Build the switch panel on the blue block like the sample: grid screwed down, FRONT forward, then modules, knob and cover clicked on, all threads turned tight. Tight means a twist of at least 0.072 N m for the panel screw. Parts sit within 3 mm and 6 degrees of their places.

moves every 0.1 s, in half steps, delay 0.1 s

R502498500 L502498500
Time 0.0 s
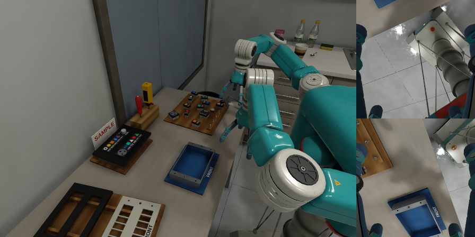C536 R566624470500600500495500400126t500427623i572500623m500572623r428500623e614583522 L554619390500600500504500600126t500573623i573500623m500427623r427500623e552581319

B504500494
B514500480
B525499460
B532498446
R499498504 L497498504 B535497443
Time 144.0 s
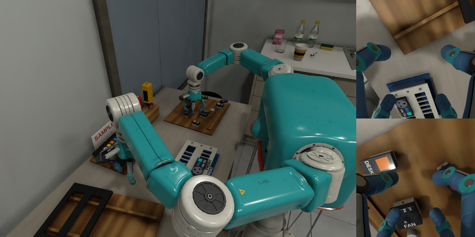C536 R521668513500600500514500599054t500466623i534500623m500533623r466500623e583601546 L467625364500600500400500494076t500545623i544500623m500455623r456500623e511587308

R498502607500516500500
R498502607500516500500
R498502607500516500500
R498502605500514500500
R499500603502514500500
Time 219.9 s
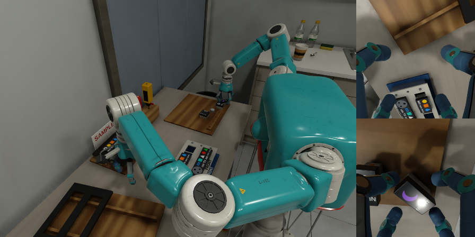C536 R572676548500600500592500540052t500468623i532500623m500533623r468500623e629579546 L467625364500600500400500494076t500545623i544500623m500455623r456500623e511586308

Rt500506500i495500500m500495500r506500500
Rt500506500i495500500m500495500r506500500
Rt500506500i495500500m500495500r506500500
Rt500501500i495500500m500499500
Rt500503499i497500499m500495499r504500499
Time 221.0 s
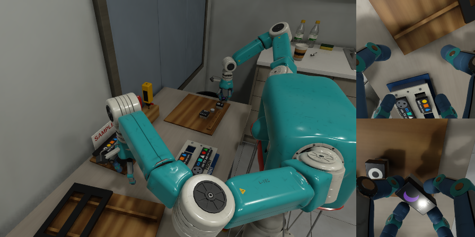C536 R570668544500600500593500537041t500474624i520500621m500529624r481500622e631576545 L467625364500600500400500494076t500545623i544500623m500455623r456500623e511586308

R457480416500516500500
R455492407500518500500
R455494407500520500500
R453492405500520500500e420544519
R453492405500520500500
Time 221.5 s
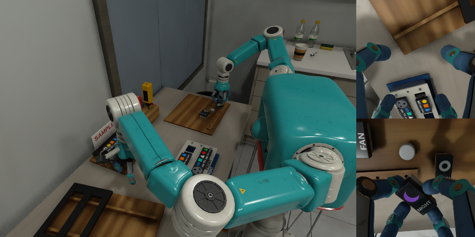C536 R558664521500600500598500522041t500474624i520500621m500529624r482500621e617585550 L467625364500600500400500494076t500545623i544500623m500455623r456500623e511586308

R453492405500518500500
R453494405500520500500
R453492405500520500500
R453492405500520500500
R453492405500520500500
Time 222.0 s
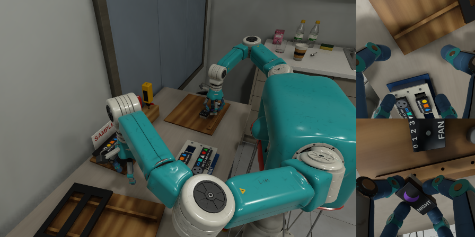C536 R545663496500600500600500505041t500474624i520500621m500529624r482500621e589598548 L467625364500600500400500494076t500545623i544500623m500455623r456500623e511586308

R453492405500520502500e390530453
R455494405500518502500e394522442
R455494405500518500500e398520432
R455492405500520500500e405516425
R455492405500520502500
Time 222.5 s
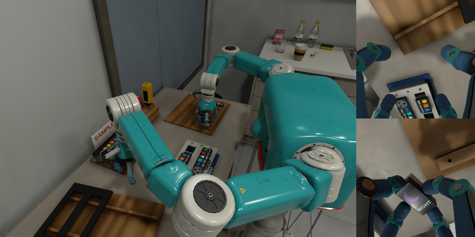C536 R533662473500600500599500489041t500474624i520500621m500529624r482500621e566603536 L467625364500600500400500494076t500545623i544500623m500455623r456500623e511586308

R455492405500518502500
R455492407500518502500
R453492405500520500500
R455492405500520500500
R456494409500518502500
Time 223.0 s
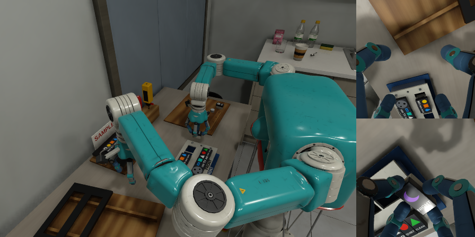C536 R519660445501600500595499469041t500474624i520500621m500529624r482500621e543606509 L467625364500600500400500494076t500545623i544500623m500455623r456500623e511586308

R461494418500516502500
R473498441500512502500
R484502463
R492504485
R499504496500502500500
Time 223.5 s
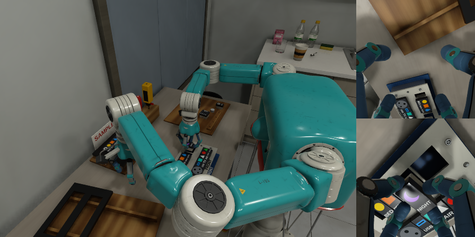C536 R510661429500600500591500459041t500474624i520500621m500529624r482500621e537606495 L467625364500600500400500494076t500545623i544500623m500455623r456500623e511586308

R502506500
R502506500
hold
hold
hold
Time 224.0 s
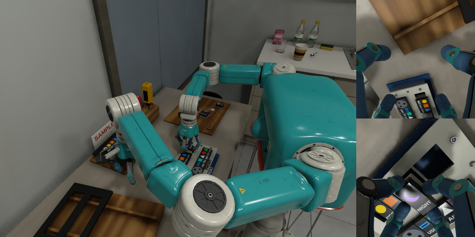C536 R510662429500600500591500458041t500474624i520500621m500529624r482500621e537607495 L467625364500600500400500494076t500545623i544500623m500455623r456500623e511586308

hold
hold
R504496501
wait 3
R500504498500498500500
R499510496
R499516496500498500500
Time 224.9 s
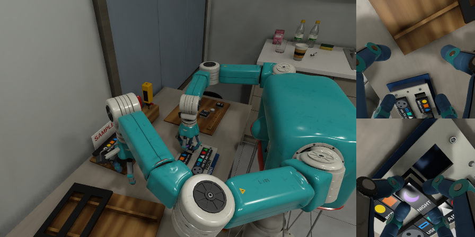C536 R510663429500600500591500459041t500474624i520500621m500529624r482500621e537608495 L467625364500600500400500494076t500545623i544500623m500455623r456500623e511586308

R500518498
R502516500
R502514500
hold
hold
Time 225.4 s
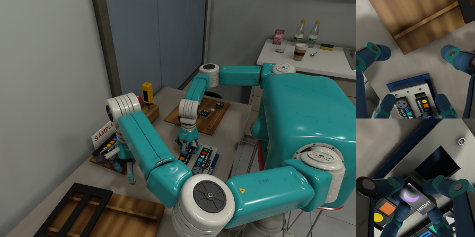C536 R510668429500600500592500460041t500474624i520500621m500529624r482500621e537610494 L467625364500600500400500494076t500545623i544500623m500455623r456500623e511586308

R502498500
hold
Ri498500499m500489496r502500499
R502500500t500512495i491500496m500482493r508500496
R502504500t500511496i491500496m500483494r509500496
Rt500504499i499500500m500495499r502500500
Rt500499500i504500501m500501500r497500501
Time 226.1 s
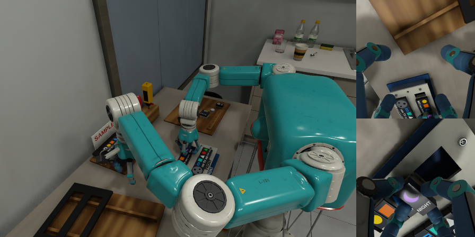C536 R510668429500600500592500460040t500475623i516500620m500528623r484500620e537610494 L467625364500600500400500494076t500545623i544500623m500455623r456500623e511586308

Rt500497500i505500501m500503500r496500501
Rt500496500i506500501m500504500r495500501
Rt500496500i506500501m500505500r494500500
Rt500497500i508500501m500503500r491500501
Ri507500501m500499500r491500501
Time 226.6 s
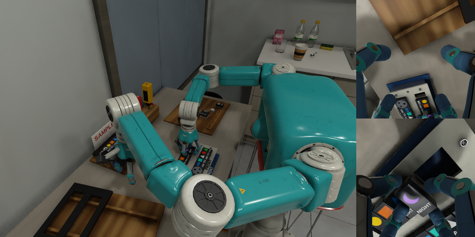C536 R510669429500600500592500460050t500470624i524500622m500533623r478500621e537611494 L467625364500600500400500494076t500545623i544500623m500455623r456500623e511586308

Ri506500502r493500502
Ri504500501r494500502
R500496500r494500502
R500488500r493500502
R502480500
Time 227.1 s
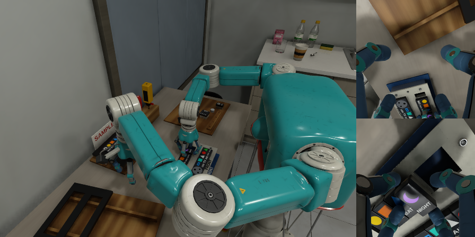C536 R510668429500600500592500460050t500469624i531500623m500531623r472500622e537610494 L467625364500600500400500494076t500545623i544500623m500455623r456500623e511586308

R504474499r498500500
R504476499r501500500
R502484500
Rr502500500
hold
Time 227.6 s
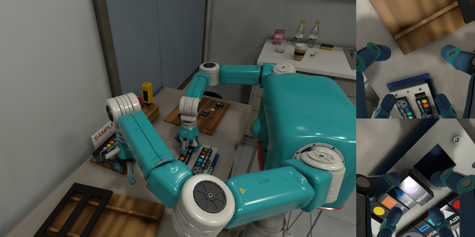C536 R510664429500600500592500460049t500469624i531500623m500531623r468500624e537608495 L467625364500600500400500494076t500545623i544500623m500455623r456500623e511586308

R502498498t500506500i496500500m500496500r505500500
Rt500513500i488500500m500488500r513500500
Rt500513500m500488500r513500500
Rt500507499i492500500m500492500r507500499
Rt500503499i495500499m500494499r505500499
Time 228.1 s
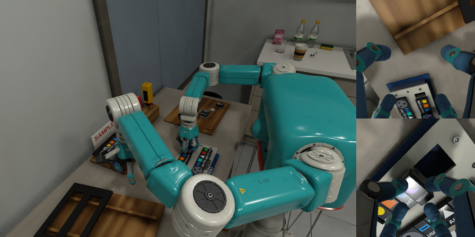C536 R510664429500600500592500460027t500481624i522500623m500522624r479500624e537608495 L467625364500600500400500494076t500545623i544500623m500455623r456500623e511586308

Rt500504498i496500498m500496498r505500498
Rt500508497i491500496m500490496r511500496
R502508500t500502499i497500499m500497499r503500499
R502520500t500504498i492500497m500491497r508500497
R502526500t500496502i503500502m500504502r496500502
